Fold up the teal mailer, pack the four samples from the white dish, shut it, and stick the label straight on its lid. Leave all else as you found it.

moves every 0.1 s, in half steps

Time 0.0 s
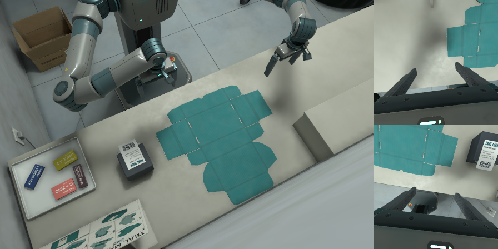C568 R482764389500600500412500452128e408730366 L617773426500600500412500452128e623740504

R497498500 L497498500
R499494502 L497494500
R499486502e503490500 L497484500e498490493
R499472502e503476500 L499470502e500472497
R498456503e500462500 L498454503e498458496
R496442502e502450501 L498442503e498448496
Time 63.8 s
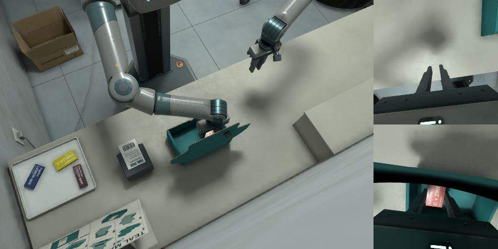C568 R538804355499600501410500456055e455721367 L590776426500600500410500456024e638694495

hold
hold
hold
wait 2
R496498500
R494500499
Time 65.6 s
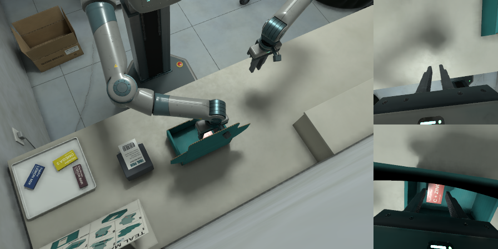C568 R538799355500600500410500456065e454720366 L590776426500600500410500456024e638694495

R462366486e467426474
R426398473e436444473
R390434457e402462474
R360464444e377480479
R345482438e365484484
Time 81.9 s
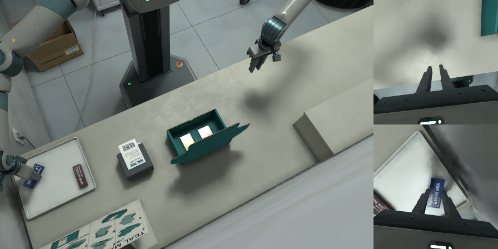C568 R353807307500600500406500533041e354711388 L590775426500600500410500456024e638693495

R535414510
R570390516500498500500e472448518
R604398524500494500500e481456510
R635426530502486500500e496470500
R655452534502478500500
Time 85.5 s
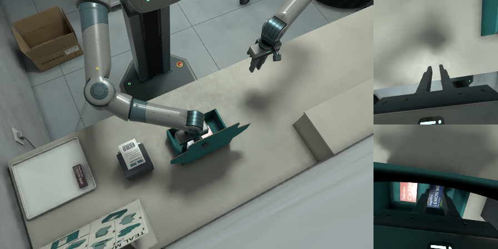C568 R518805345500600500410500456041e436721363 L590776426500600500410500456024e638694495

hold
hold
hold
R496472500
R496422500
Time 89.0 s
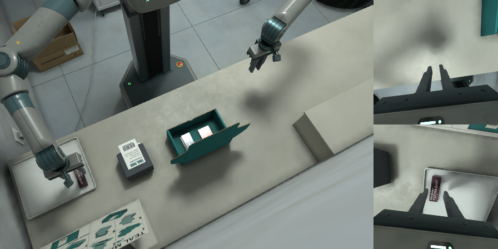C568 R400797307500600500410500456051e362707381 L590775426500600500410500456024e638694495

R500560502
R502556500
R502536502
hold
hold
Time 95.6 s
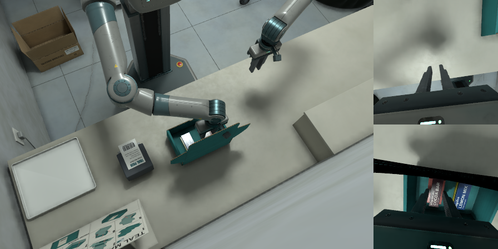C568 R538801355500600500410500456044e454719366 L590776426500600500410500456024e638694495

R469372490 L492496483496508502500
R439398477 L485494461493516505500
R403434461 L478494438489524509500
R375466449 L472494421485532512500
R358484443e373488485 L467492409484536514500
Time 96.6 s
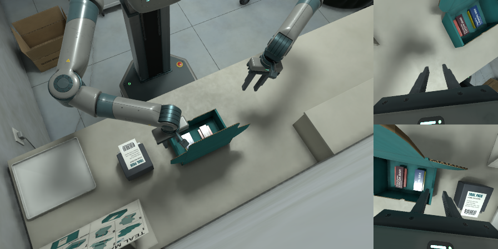C568 R495780337503600500413503451044e411707360 L581774398481597487402481497044e634697481

R429478462503448471500 L470490419484534514500
R448474470502436464500 L473492423484532514500
R463470474503426457500 L473490427483532512500
R471468475500422454500 L479488428481534512500
R476462471498420452500 L486484431477538513500
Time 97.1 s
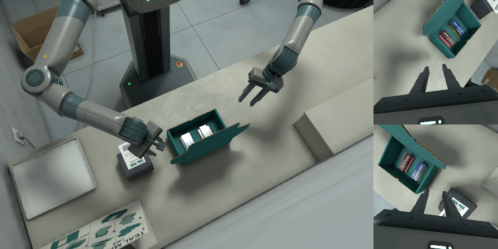C568 R484775330527596509447523419044e391708365 L575772381468593482407473524044e629701472

R484456466492422451500 L498474436469544514500e487520479
R493450457486424449500 L513464444459552513500
R500446452482426448500 L528452450451560514500
R506440447477428444500 L539444455445566513500
R523450443473428445500 L534450446441568511500
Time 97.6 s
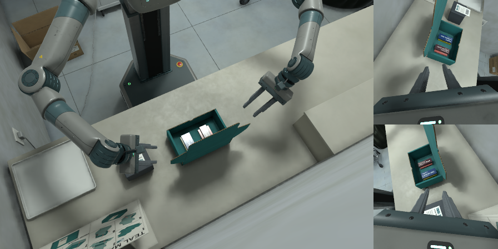C568 R482763319554581525513521403044e391713366 L579763367448581473431479569044e628708470

R549466438467430446500e598516474 L521466423436568508500
R560484448470444455500 L507484423446556505500
R547494468481466472500 L499496446466534502500
L497498478484514500500
hold
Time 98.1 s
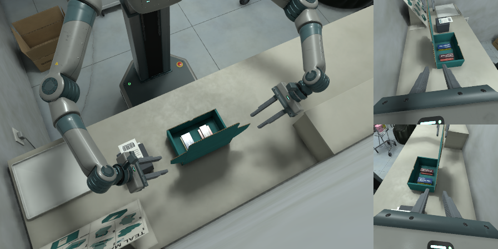C568 R490761310563570532545501410044e404715363 L581761355437571469455499589044e622714463

hold
hold
hold
hold
R502500502 L500500500
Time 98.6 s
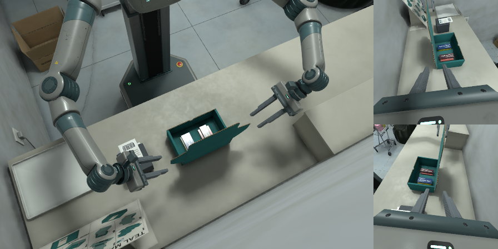C568 R490761310564570532545500410044e404715363 L581761356437571468455500589044e623714463

R502500504 L500498500
hold
R502500504
hold
hold
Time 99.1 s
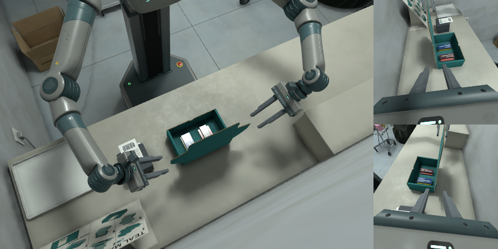C568 R491761310563570532545500410044e404715363 L581761355437571468455500589044e622714463

L500498502
hold
R511510511 L488512497
R531530520 L468532488
R548550530 L449554480e472526467
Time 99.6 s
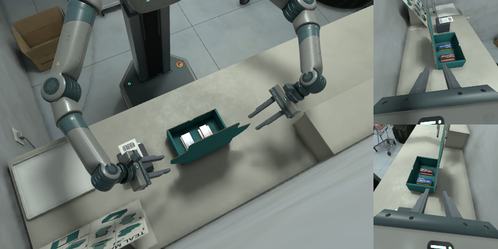C568 R494764312563571532545500410044e404716363 L578764354437571468455500589044e622715462

R556562533 L441564475
R548550528498500500500 L451554480
R529530521498500500460 L471530489500500500460
R509508509498500500460 L490510499500500500460
R501498506500500500460 L498500504500500500461
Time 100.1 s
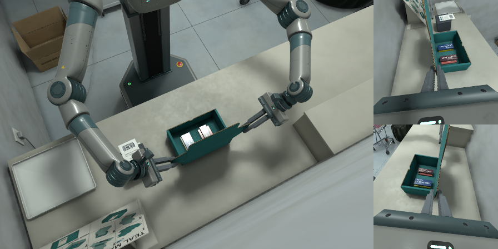C568 R501772316563571531545500411003e407721364 L571772351437571469456500590002e617719457

R498498504500500500486
L500498502
R500498502 L500498502
hold
R499498506500514500500 L497498506500486500500
R496498515498536500500 L492498513500464500500e534492546
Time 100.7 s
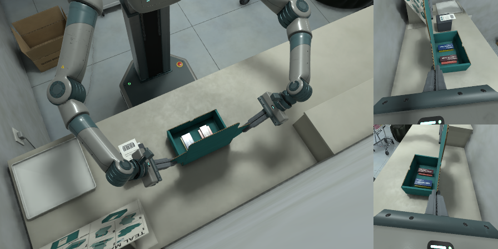C568 R501772316564571529541500409002e407721364 L571772351438571467452500588002e618719458

R493498523498556500500e389508530 L486500520500444500500e551478568
R493498529498562500500e387502534 L483500524500440500500
R495498529500560500500e407484527 L481500522500442500500
R499498524500556500500e426478523 L482500518502444500500e522474532
R501500524500554500500e442474517 L480500517502446502500e511496521
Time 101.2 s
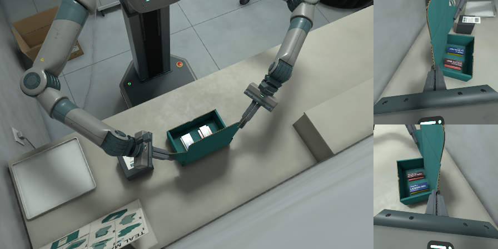C568 R500772321571571499500499400002e384720371 L567772354458571443420501560002e627713471

R501500524500554500500e458480515 L478500515502446502500e499530510
R503500526500554500500e471498514 L476500515502448502500e486558504
R505500528502554500500e486524514 L475500511502446502500e473580493
R509500527502558500500e504554516 L475500507502440502500e459596481
R511500527502562500500e524580515 L474500505502436502500e445594462
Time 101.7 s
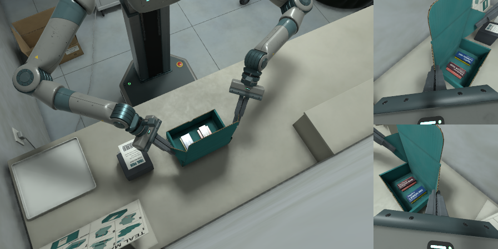C568 R501772326564571470459499409002e377721374 L563772357485571431403501522002e625725473

R517500526500568500500e552604514 L472500501502430502500e432582440
R521502526500576500500e583608506 L470502500500422502500e414570418
R523502525500582498500 L465500496498416502500e397560400
R525502523498584498500 L465502494496416500500
R519506524491570493500 L468506500490432497500
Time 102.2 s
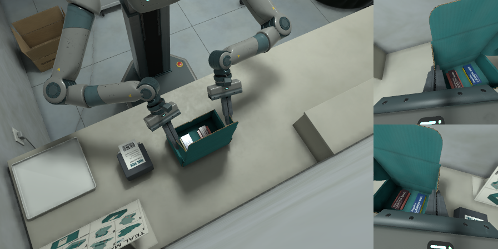C568 R505772331535569437413500451002e399745376 L556772356530569434408501460002e601742452

R509512525478546487500 L475512509477456493500
R497520529465524480500 L480520521464478486500
R490524531457508477500 L483526528455492481500e484558530
R487528530453502477500e457566564 L485528530453496479500e489556540
R487530526451500478500e456564568 L487532528453500477500e489556542
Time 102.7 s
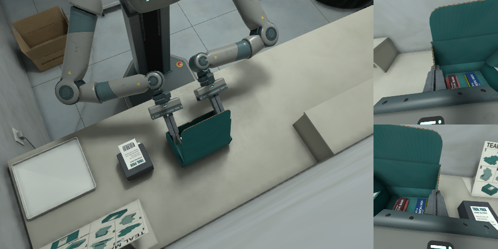C568 R504776336537545418408502460002e397757384 L552776360543545422413498451002e596751454

R489534522451500476500e462562569 L491536523451500476500e483558542
R490536519451500476500 L490538521451500476500e479558539
R492528519459500481500 L492532519459500481500
R496518515474500489500 L496520515476500489500
hold
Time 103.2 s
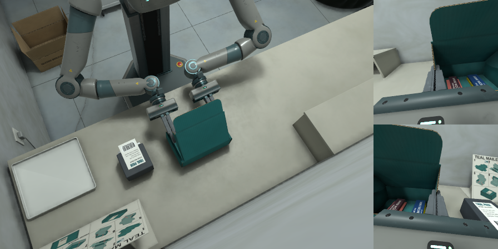C568 R503782340541514410409503459002e390768398 L551782363547514413412497452002e593761462

hold
hold
hold
L500502502500500500518
hold
hold
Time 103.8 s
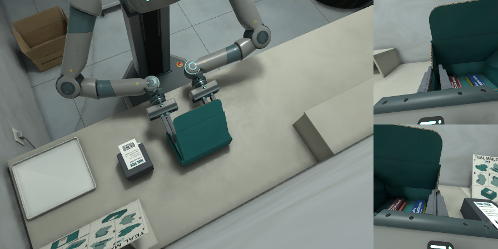C568 R503783340541514410409503459002e390768398 L551782363547514413412497452020e593762462

hold
L489494524
L467488562e493516513
L476474585516504498500e518498518
L514456585543512493500e564452516
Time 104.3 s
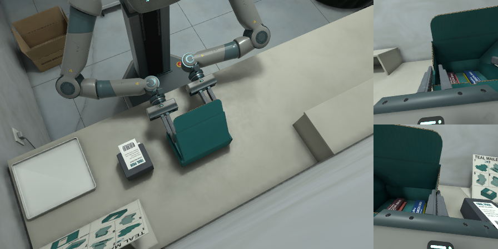C568 R503782339541514410409503459002e390768398 L547780372546517413412499453020e592764464

L556440562567520486534e602402508
L569432538578528480500e609378501
L562426515580536478500e593364487
L545420489577542475500e575352471
L534412466576548475500e557336455
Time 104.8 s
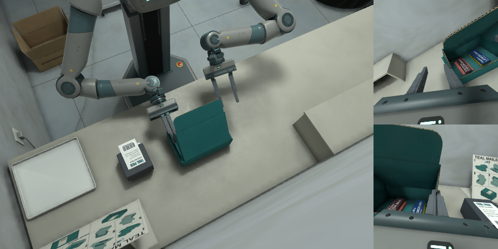C568 R503782339541514410409503459002e390768398 L559766377533556424407532483054e612740463

L526408452576552475500e535328443
L520408445576554477500e517330438
L505412445574556477500
L483424446570560481500
L451442445565562486500
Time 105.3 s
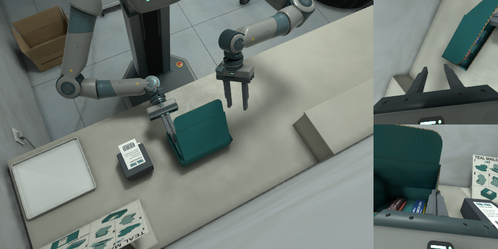C568 R503782339541514410409503459002e390768398 L561749365521586452419542541054e614707450

L421460445560564493500
L394474442554564497500
L382484444550562500500
L379492450542556501500
L381502462532546500500
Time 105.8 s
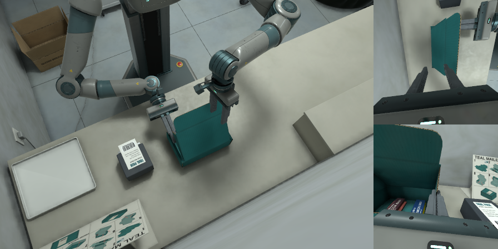C568 R503782339541514410409503459002e390768398 L539745352507598482448519583054e592694429

L389514479518528500500
L401526496508514499500
L427540517
L453554530
L476568533e504540503
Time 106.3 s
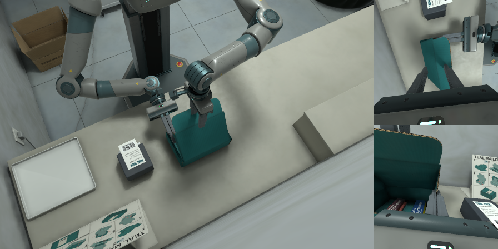C568 R502783339541513410409504459002e390768398 L522752353507599488456514589054e577696421

L489578524
R504494502500500502500 L498584504496500500500
L508582485490500497500
L515578472479500490500
R502494504 L518568470472500487500
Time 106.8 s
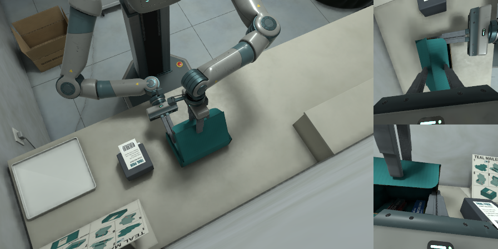C568 R502783339541514410409504459002e390769398 L522768352509598482457520588054e578705422

L514544480476500489500
hold
L506512497
hold
hold
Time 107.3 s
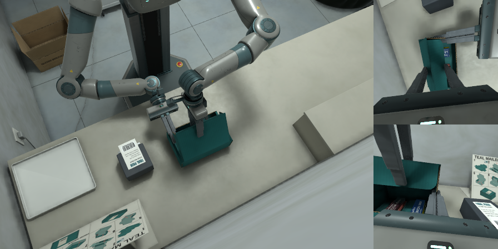C568 R503783339540514410409502459002e391769398 L523772349513596474458529586055e579708422

hold
R500496504500500498516
hold
R500496504
hold
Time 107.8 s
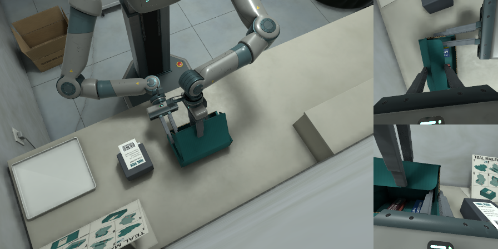C568 R503782339541514410409503459018e391769398 L523772349513596474458529586055e579708422

R494496517
R476490555
R453484574e455498528
R425480549e426474519
R405476512495498507500e408446505 L501504508496498498500
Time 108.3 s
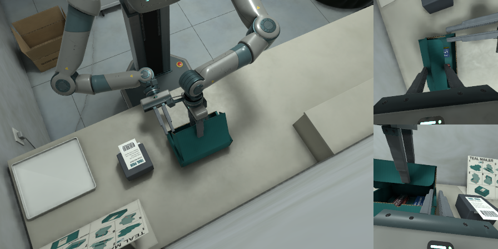C568 R494780348541514410409503459018e384768402 L523772349513596474458529586055e579708422

R393480501489496522500e398432502 L498516514487498494500
R391484513482494534500e398430506 L493528523479498490500
R396488525477494545500e404430510 L491536529476500489500
R402488526474492548512e413430513 L489540529479500490500
R408490523474492550500e423430513 L491540525485500494500
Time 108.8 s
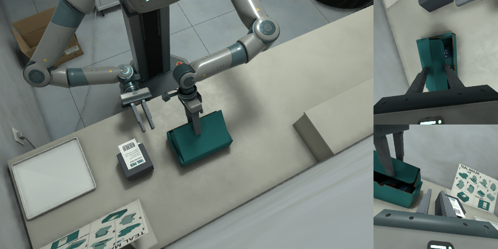C568 R472777351542513410414473457030e363754403 L521778354520590461460544581055e581712424

R414494522475492547500e429432515 L493538523489500495500
R422496518475494547500e439436511 L494536521
R427496515475492547500 L496532517506500503500
R435498512474492550500 L496528517526500513500
R441500511474492550500 L496522515545498523500
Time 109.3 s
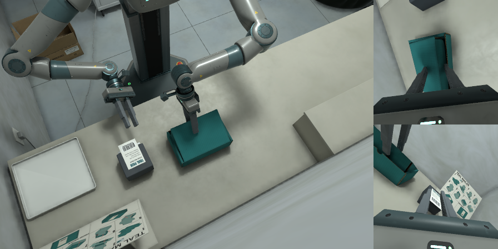C568 R456777354543511410433438460030e349740406 L520785357518592464460540582055e580716425

R447504508476494549500 L498516514562498531500
R452506506475494547500 L497512512567498534511
R460506503476492547500 L496510515560500533500
R466508500476492547500 L492512517548500526500
R474508499475492547500 L494522515532500518500
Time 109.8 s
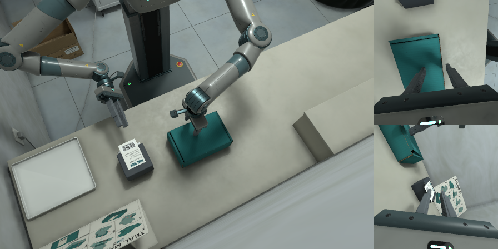C568 R446778354544511411461413471030e343731408 L519788359497600505456494589066e575717423

R477510497476492549500 L495526511519500510500
R485512494476492549500 L499522506
R491514491474492550500
R498518486475492547500e509500489
R502518486479494543500
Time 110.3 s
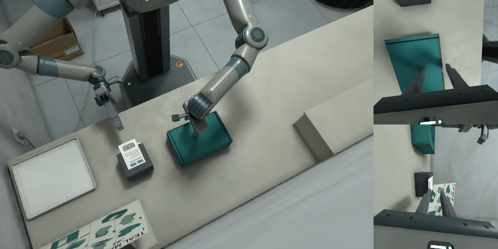C568 R444782352545510411496401487030e342729409 L518789360495599510456489589066e572719422

R503510490485496528500
hold
hold
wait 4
R500496502
hold
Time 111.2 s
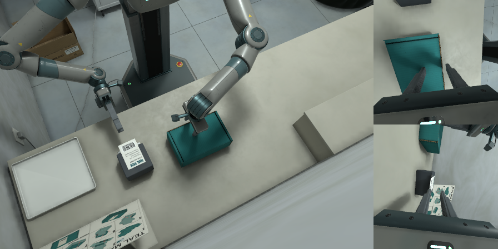C568 R444783351545510411505401491030e343729407 L518789360495599510456489589066e572719422

hold
hold
R512514482 L500490504
R522528463 L500468504502498502500
R528534450 L502450498502490502500
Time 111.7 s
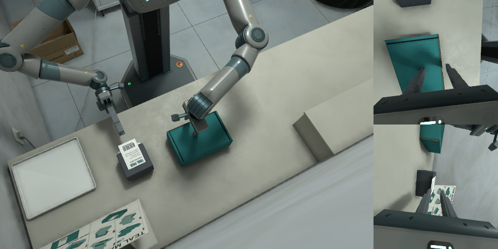C568 R446786348545510411505401491030e344731407 L518787360495599510455488589066e572719422

R527528454502500500500 L507440491500478500500e503460492
R522518463 L510442483500462498500e495462489
R519510472 L513446474500448496500
R515506474 L514450468500440496500
R513504476 L516454466497436494500
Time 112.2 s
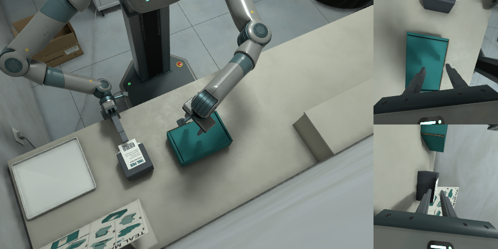C568 R450789340545511412505401490030e348735404 L520776354494599508429490570066e572711420

R510502483 L519466459497426492500
R505500493500502500470 L521480457497420492500
L516492468497438494500
hold
R500500504500500500500
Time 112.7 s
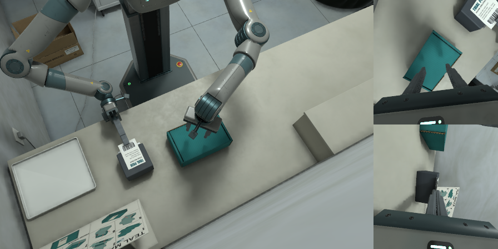C568 R451789338545510411505401491000e350736403 L523773347495600505406494535066e569709419

hold
L502498502500500500500
hold
hold
L500498504
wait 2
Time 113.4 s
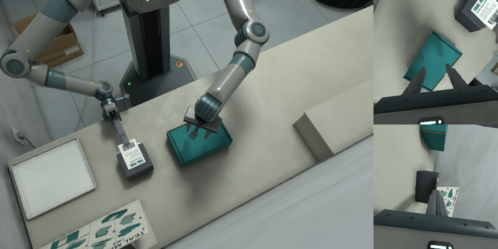C568 R451789338545510411504400491000e350736403 L523773347495600505406494535066e569709418

R501476506504500502500 L502498502500496500468
R501452508509500505500 L503498496500488500500
R502418514511500505500 L510496483498464498500
R507404523509500505500 L515496470498442496500
R538416528506500503500e504474481 L518496464497432494500e468488488
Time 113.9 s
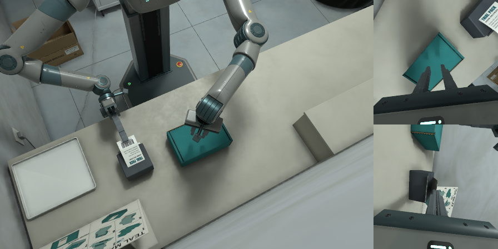C568 R451779339544516412507401486000e346729403 L525773345495600503402495519034e568709418

R576444531504500503500 L518496464497432494500
R611472531504500502500 L518496466497438494500
R631490531 L516498468497442494500
R639498532502502502500e621600449 L515498472497448494500
R641502533502502502500e633598454 L511496478498454496500
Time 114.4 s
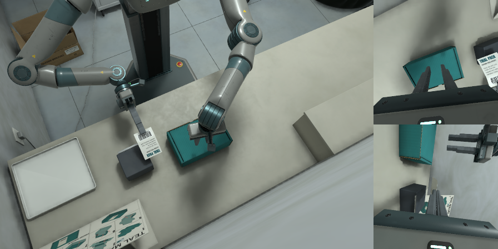C568 R472773345544519412508402483000e361741395 L528773337498600501404499473034e561706416

R639506536e642592459 L508496485498466496500
R639510536502500502500e645586470 L507496491498476498500
R639514536502502502500e648580478 L503498496
R639516534e651570486
R639518536504502502500e650562494
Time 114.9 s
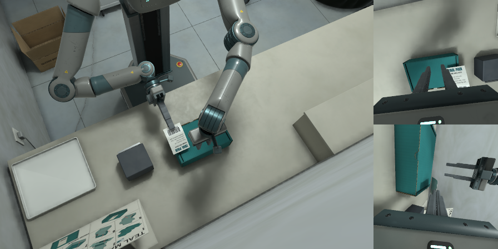C568 R501775352542521412509402481000e391759389 L529772334500600500410500457034e558706415

R631518533e641552499
R594512525e599532502
hold
R515500506
hold
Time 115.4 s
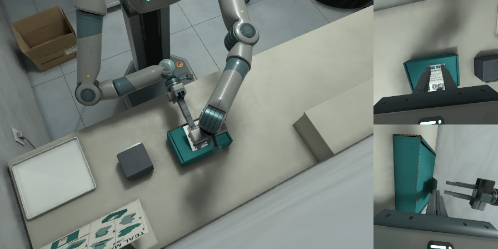C568 R519778356541523412510403480000e410766389 L529772334500600500410500457034e558705415

hold
hold
hold
hold
L503496508
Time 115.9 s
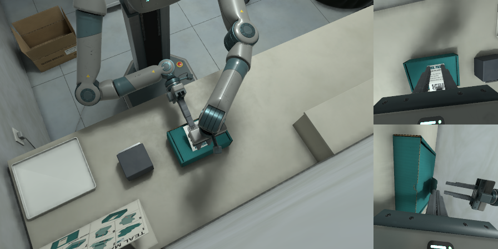C568 R519778356542523412510403479000e410766389 L529772334500600500410500457034e558706415

L501494510
hold
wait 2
L500498504
hold
R500500504 L500500504
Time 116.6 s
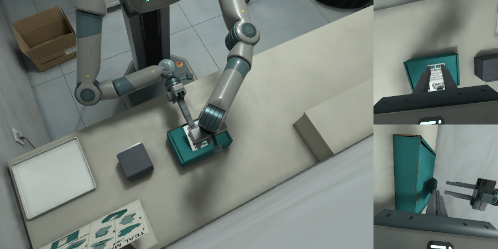C568 R519778356542523412510403479000e410766389 L529772334500600500410500457034e559706415

R500510504498500500500 L499516508500498500500
R500524504496500498500 L495536513
R500530504492500497500 L492552517
R500532504489500495500 L492556517
R500526504487498493500 L494556515500500498500
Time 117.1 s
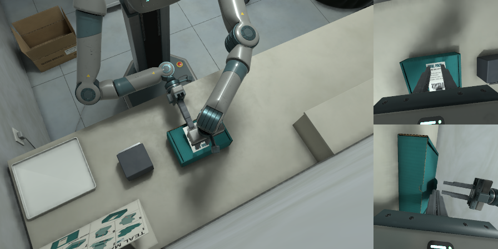C568 R519782356542519411508402483000e409768391 L528779336500600500410500457034e560710416

R500524504487498493500 L497556512
R498514504 L499556508
L501552506
L500536504
R500500502498500500512
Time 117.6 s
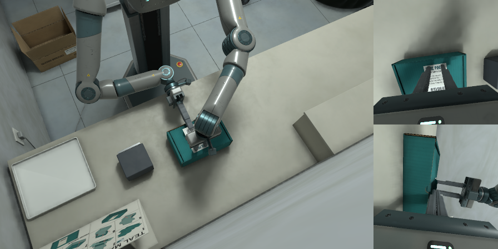C568 R519786356543513411505401489000e408770394 L528790337501600500410500457034e558716417

L500514504
hold
hold
R499498506
R486494532
